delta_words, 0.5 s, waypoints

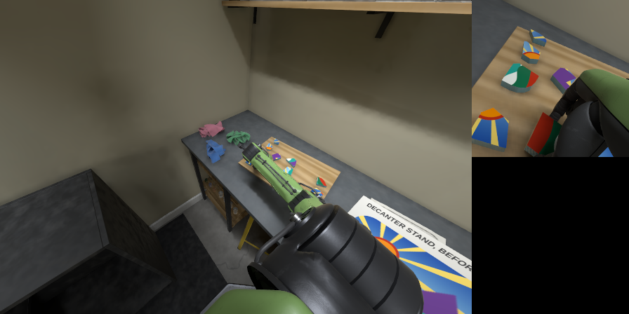R 126 644 577, -9 99 14, 81 -1 58, 27, tips 15 18 124, 14 77 125, 6 43 68, -10 40 60. Base. Head -40 45. Camera 686, 0 71 71, 100 0 0

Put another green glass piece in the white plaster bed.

R up 10 away 1 tipaway 0 close 14t501512498i501488498m500500496r500501497 B500500500 E501500
